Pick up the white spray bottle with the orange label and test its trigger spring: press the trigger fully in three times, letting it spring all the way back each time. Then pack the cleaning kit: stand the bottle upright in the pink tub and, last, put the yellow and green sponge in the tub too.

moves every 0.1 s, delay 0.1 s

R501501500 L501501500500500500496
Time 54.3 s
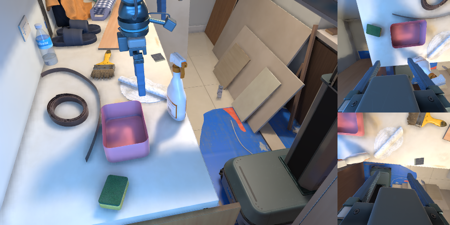C543 R492603498499600500481500598080e517540498 L479603385500600500481500598080e504540391

R501501497499497500500 L501501502501502501500
R502501491498493500500 L501501504502504503486
R504501482497485499500 L502500508504508506500
R506500473496477499500 L503499513507512509484
R508500467494472499500 L503497517508515512500
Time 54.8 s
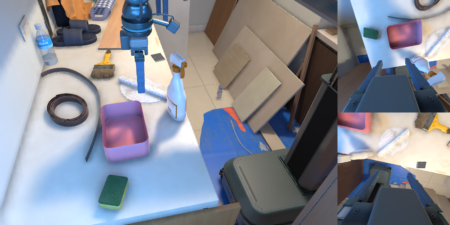C543 R493603492501600497466503594080e517540496 L479603388494600505490495599059e507540391

R509500464493470499500 L503495518508516513489
R509499463493469500500 L503493518507516514500
R509499464493470501500 L503491518507516515489
R509499463492469501500 L504489518506516516500
R510498463491469502500 L505487518505515516489
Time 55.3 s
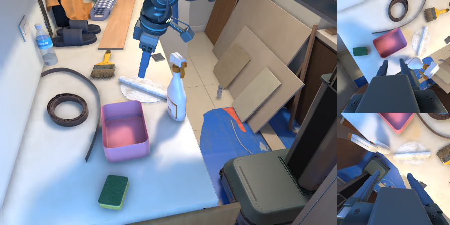C543 R497602473505599487421512560080e518540485 L480599397473594523522483596034e520540390

R510498463491469503500 L505486518505515516500
R511498464491470503500 L506484518504515517489
R511497464491470504500 L506483517504514518500
R511497464490470505500 L507481516503513517496
R511496465490471505500 L507482514502512516500
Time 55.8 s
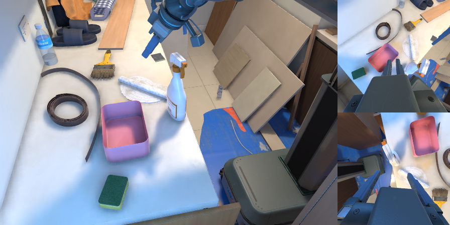C543 R502601453510596476401512505080e519540475 L483590407455580539552488585006e535540389

R511496468491473505500 L507484512501509514495
R509497473492477505500 L506487510501507512500
R508498479493483504500 L504490507501505509500
R506498486495488503500 L503493505501504506500
R503499492497493502500 L502496503
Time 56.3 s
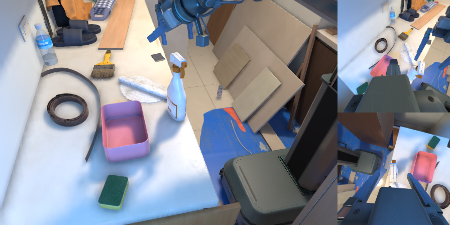C543 R506599438514593467407501463080e521540466 L486583412445568548565499576000e544540389

R502500496498497501500 L502499502500501501500
L501500500
R501501500500500500500
L501500500500500500500
hold
hold
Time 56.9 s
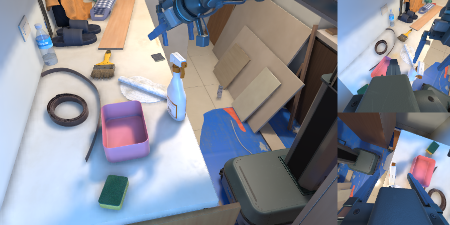C543 R507598437515593466409499459080e521540465 L486582412444567549566500575000e545540389

hold
L501501501
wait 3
R501503500 L501503500
R501507500e500507500 L501507500e501507500
R501514500e500513500 L501514500e501513500
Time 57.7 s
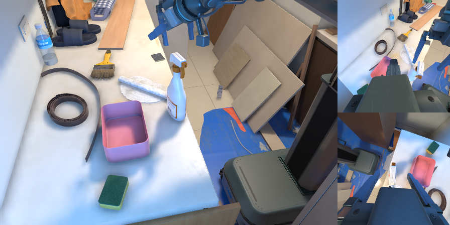C543 R507599437515593466409499459080e521541465 L486582413444567549566500575000e545541389

R500521500e500519499 L501521500e500519501
R500527500e500522498 L501527500e499522501
R501531500e502523496 L501531500e498523502
R501529501e501522498 L501528501e498522502
R501528501e500522499 L501527501e499522501
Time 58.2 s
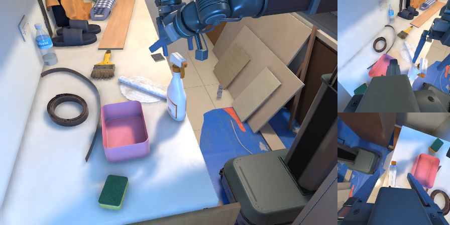C543 R507609437514593467409500459080e521551464 L486593412445568548566500575000e545551389

R500529501e500522500 L500527500e499522501
R501527500e500522499 L500525500e500522500
R501528500e500522500 L501525500e500522500
R501528501e500522499 L501526500e500522501
R500528501e500522499 L501527500e499522501
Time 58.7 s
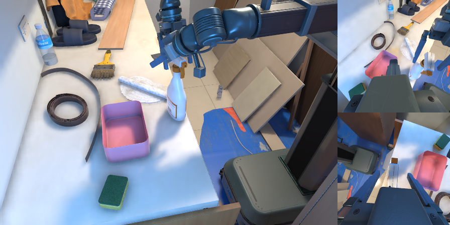C543 R507621437514593467409500459080e521563464 L486606412445568548566500575000e545563390

R500528500e500522499 L501526501e500522501
R501526500e500522500 L501524501e501522500
R501522500e499522503 L501520500e502522499
R501514500e499515502 L501513500e502515499
hold
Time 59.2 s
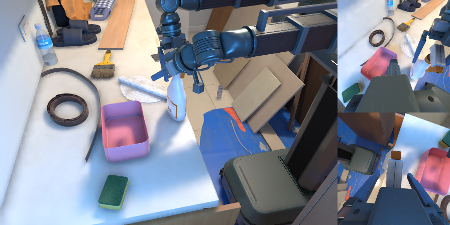C543 R507635437515593466409499459080e521577465 L486618412444567549566500575000e546577389

R501500500
hold
L500501500
hold
R501501500500500500460
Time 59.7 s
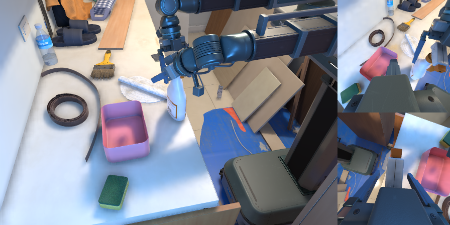C543 R507635437515593466409500459080e521577465 L486619413444567549566500575000e546577389

R501501501500500500460
R501501501500500500460
R501501500500500500460
R500501500500500500460
R500501500500500500460
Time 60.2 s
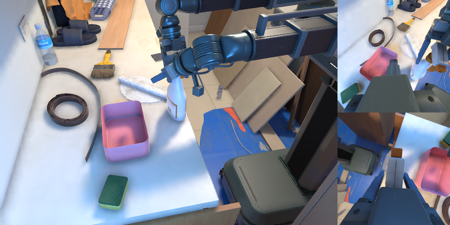C543 R507635437515593466409500459049e521577465 L486619413444567549566500575000e545577389

R500501500500500500466
R501501500
hold
hold
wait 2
R500500500 L501500500
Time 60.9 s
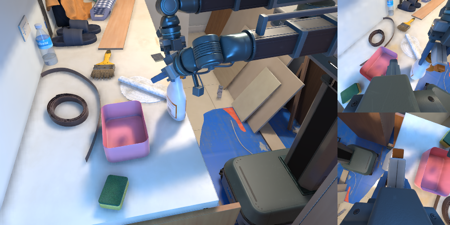C543 R507635437515593466409499459032e521577465 L486619413444567549566500575000e545577389

R500495500e499495500 L501495500e501495500
R501487500e500487500 L501487500e500487500
R502479501e500480501 L501479500e501480500
R501471501e499477504 L501473500e502477499
R501469501e498477505 L501471500e503477499
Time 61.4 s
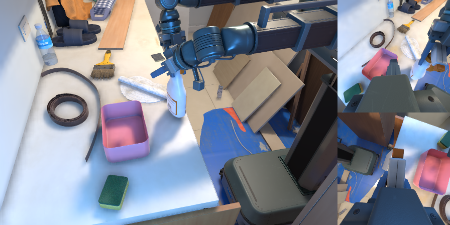C543 R507629437515593466409500459032e521572465 L486612412444567549566500575000e546572389

R501471501e499477503 L501473501e502477499
R501472501e500478501 L502475501e501478500
R501472501e500478501 L501475500e501478500
R501473501e500478501 L501476500e500478500
R501478501e501478498 L501481500e498478502
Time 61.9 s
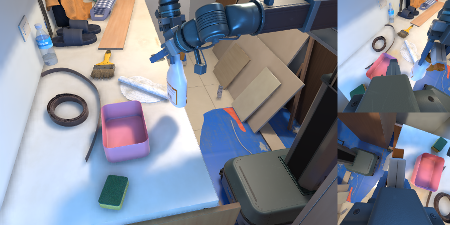C543 R507615437516592464409500459032e520559466 L486599412443566550566500575000e546559389

R501486500e502486496 L502489501e499486502
Re501496498 Le500496501
hold
hold
L501501500
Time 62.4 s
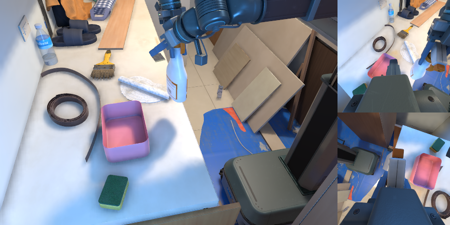C543 R507611437515593466409500459032e521553465 L486595413444567549566500575000e546553389

hold
R499499499499497500500
R495497495498493499500
R490495490495488498500 L502501501
R485492486493481496500 L503501501
R484491487493478495500 L511500503
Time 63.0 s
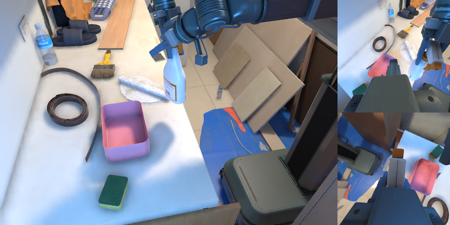C543 R503609433525589463418500443032e510553462 L487595413444567549566500575000e546553389

R485491490494480495500 L522499506501499501500
R489492494495484495500 L533498510501498502500
R493493498496488496500 L541498512501498502500
R496496500497493498500 L539499512501498501500
R499498500498496499500 L531499509501498501500
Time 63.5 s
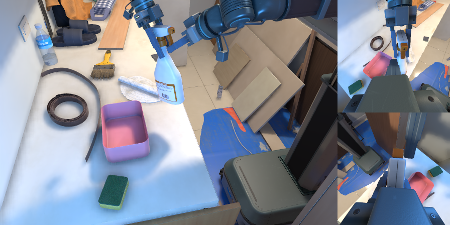C543 R497605429542584465435500424032e495553458 L501594417442566548564500577000e559553393

L521499506501499501500
L514500504
L507501502
hold
hold
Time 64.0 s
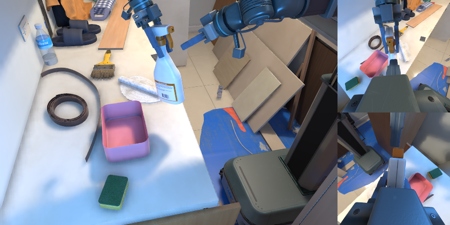C543 R496605429543583465437500422032e494553457 L509593419441565548563500578000e570553396

hold
hold
hold
R502500501
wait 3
L493504505499500499500
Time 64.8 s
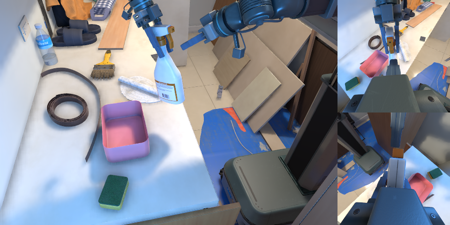C543 R497605429543583465437500422032e494553457 L509593419441565548563500578000e570553396

L484507510498500498500
L481508513498500498500
L484506513498500498500
L487505512499500498500
L487505511499500499500
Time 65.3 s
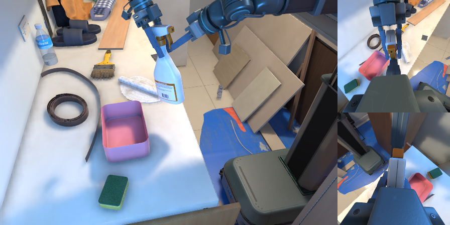C543 R496605430543584465437500422032e494553458 L501596424444569545563500578000e562553401

L486504512499500499500
L487503512
L491501509500500501500
hold
R509499494
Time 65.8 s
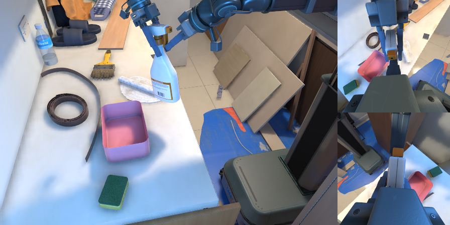C543 R495605431542584465437500423033e492553459 L497598427446573543563501578000e556553405

L495498506502500502500
L496498505
L502496500503500503500
L510494494503500504500
L516493489504500505500
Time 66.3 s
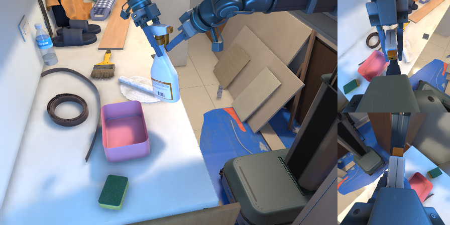C543 R496604430543583464437500422032e492553459 L499598426446572543563500578000e557553404

L517493488504500504500
L511495492503500503500
L504499497
L494503506499500500500
L486505513498500499500
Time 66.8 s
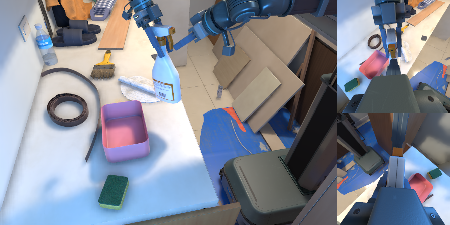C543 R497605429543583465437500422032e494553458 L503595422443568546563500578000e564553399

L482506516498500498500
L482506517499500498500
L486503512
L491501509
L493499507501500501500
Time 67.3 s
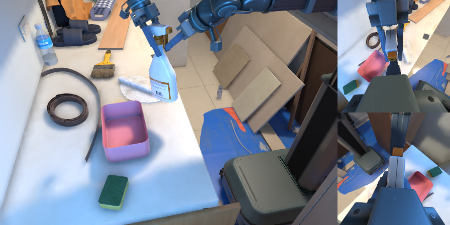C543 R494605431543583465436500423033e492553459 L497598427446573543563500578000e556553405

L495498506
L502496500502500503500
L511493493503500505500
L517492488504500505500
L518492487504500505500
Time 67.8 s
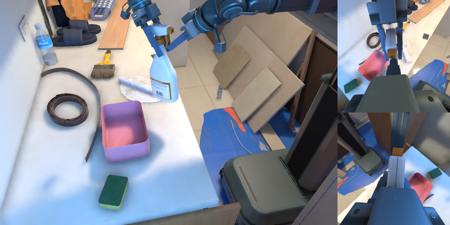C543 R496605430543583464437500422032e492553459 L500597425445571544563501578000e559553403

L512496492
L505499498
L493503507500500499500
L485505513499500498500
L482506515498500498500
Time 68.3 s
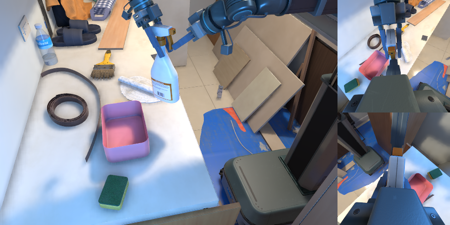C543 R497605429543583465437500422032e494553458 L502596424444569545563500578000e563553400

L482505516499500499500
L486503512500500499500
L491501509
hold
L494499507501500502500
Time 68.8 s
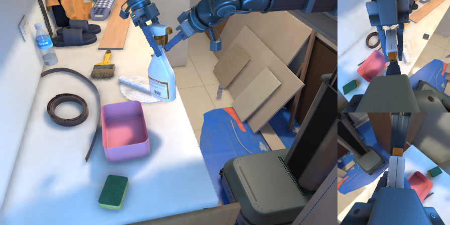C543 R494605431543583465437500423032e492553459 L497598427447573543563500578000e555553405

hold
hold
L500496501502500503500
L507494494503500504500
R507501494 L518491483504500505500
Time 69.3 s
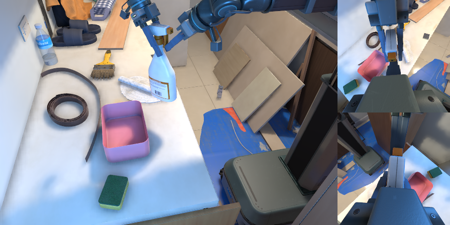C543 R495604430543583464437500422032e492553459 L498598427446572543563501578000e556553405

R503502494501502501500 L523490474505498506510
R498501489501508501500 L514493468503493505507
R491501485501514501500 L499498464501488502511
R484501480501519501500 L480504460499483499500
R480502476501523501500 L466508457498480497510
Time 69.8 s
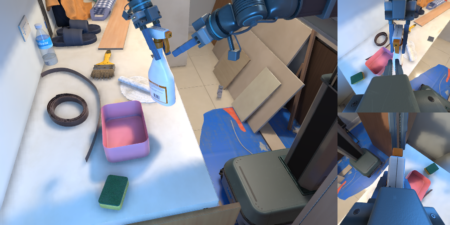C543 R493605424537584460426500432032e494553457 L502595411437568538553500585004e566553395

R478502476501524501500 L462510456498478495500
R477501479501525501500 L465510457498477495507
R476501482501525501500 L469509458498476495500
R476501485502525500500 L472509459499477495506
R476502487502525500500 L475509460499477495500
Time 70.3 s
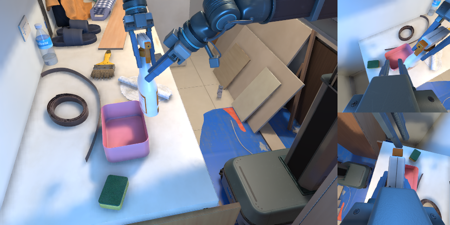C543 R480606413514585449404499472032e495553452 L483599388434575509514500599030e550553390

R476502489502526500500 L478508461500476495507
R477501493502525500500 L481508464500476495500
R477501496502525500500 L483508465500477495506
R477501499502525500500 L486508468501477495500
R479501500502525500500 L488508470502477495507
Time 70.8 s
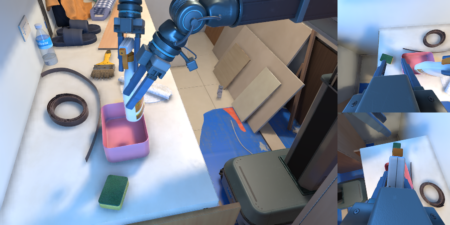C543 R467607408490586451402499519032e496553448 L471604367444581483472500596043e533553386

R481501503502525500500 L489507473502477496500
R483501505501525499500 L490507476502477496506
R484501507501526499500 L492507479503477496500
R485501509502525499500 L492507482503477496507
R488501510502525499500 L493507485504477496500
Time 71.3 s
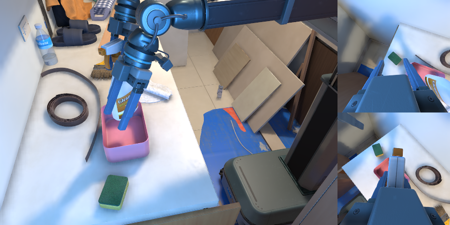C543 R455608411468588464424499564032e498553442 L465607353464587467432500573063e511553381

R490501511501526498500 L492507488504477497506
R492501512501525498500 L492506490504477497500
R494501514501525498500 L492506492504477497506
R497501514501523499500 L492505496504478498500
R499500512501520499500 L492505498504480499504
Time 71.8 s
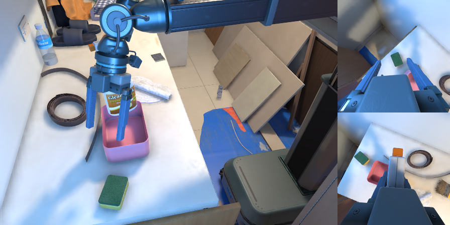C543 R451608416458589480456499590032e500553438 L460610348483592463409500542075e497553378

R501500509500515499500 L493504500504483499500
R502500507500511499500 L494503500503486499500
R502500505500507499500 L496502501502491499500
R502500503500504499500 L498501501501495500500
R502500502500502499500
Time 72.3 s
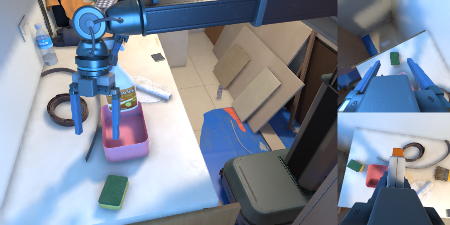C543 R450609420456589490478500598032e501553436 L456612347494594466401500517079e484553376

hold
hold
R502501500 L501503500
R502507500e501509499 L501508500e499509500
R502516500e501517500 L501517500e499517500
R502523501e499522500 L501525500e499522498
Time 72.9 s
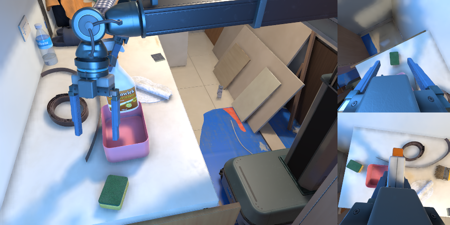C543 R450611420456589491478500598032e500554436 L456614348494594466401500517079e484554376

R502528501e497523499 L502529501e499523497
R502527501e497523499 L502528501e499523498
R502526500e498522499 L501528501e499522498
R502525501e500522499 L501527501e499522499
R502525501e499522499 L502527500e499522499
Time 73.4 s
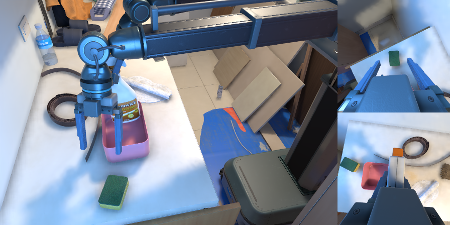C543 R450624420457590491478500598032e500566436 L456627348494594467401500517079e484566375

R502525501e499522499 L502526500e499522500
R501521500e502522500 L501523500e499522502
R501513500e503516500 L501515501e499516503
Re500506499 Le499506502
R501501501
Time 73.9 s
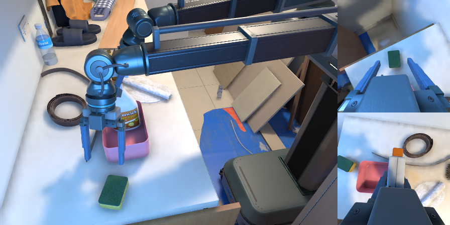C543 R451633420455589491478500598033e501578436 L456636348494594466401500517079e484578376

hold
hold
hold
R500503500501500499524
hold
hold
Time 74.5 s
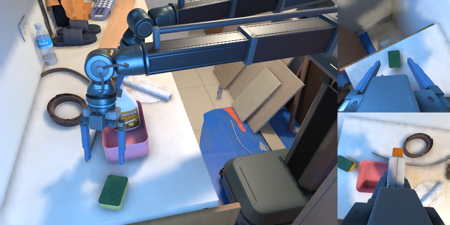C543 R451633420455589491478499598032e501578436 L456636348494594466401500517079e484578376

hold
hold
hold
R504500501500500500524 L501500500
R511500503 L501500499
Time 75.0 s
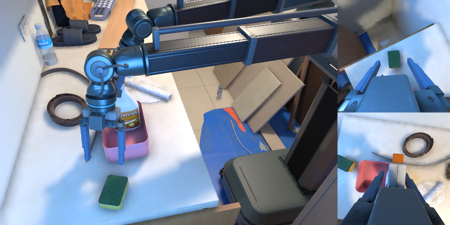C543 R450634420456589491478499598063e500578435 L456636348494594466401500517079e484578376

R520500507 L501500498
R530500514500497500500 L501500498
R535500524499494500500 L501500498
R534500534499491501500
R524498539499493503500
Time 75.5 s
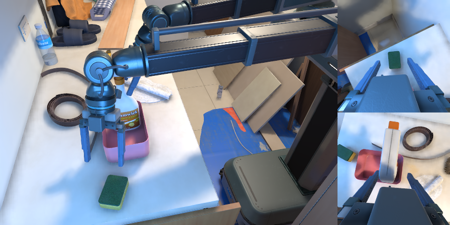C543 R464633428456589488473500596080e512578443 L456636346494594466401500517079e484578375

R506494541498501506500
R486490539498510509500
R468485537497516513500
R456480529497517516500
R449477516497512517500
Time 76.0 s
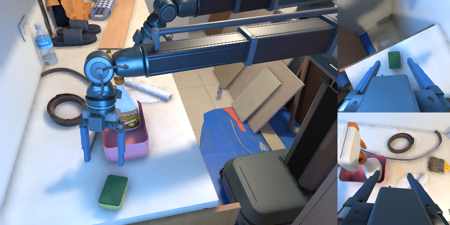C543 R459628448441580491484500599080e520578461 L456636346494594466401500517079e484578375

R446474505498506518500
R447473499499503518500
R454474496499501516500
R464478496499500513500
R476483497499500510500
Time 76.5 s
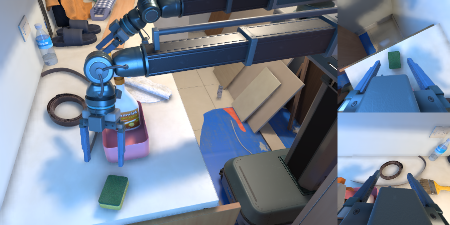C543 R432615450420559495493500600080e507578460 L456636346494594466401500517079e484578375

R486489498500501506500
R494494500500500504500
R498497500
hold
hold
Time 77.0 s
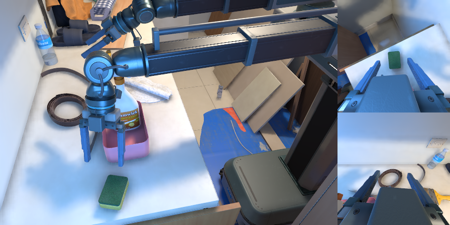C543 R426610449415552494493500600080e503578459 L456636346494594466401500517079e484578375

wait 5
R501502501 L501502501
R501506501e500505499 L501506501e500505500
R501512500e500511499 L501512500e500511500
R501518500e500518499 L501518500e500518500
R501524500e499521499 L501524500e500521498
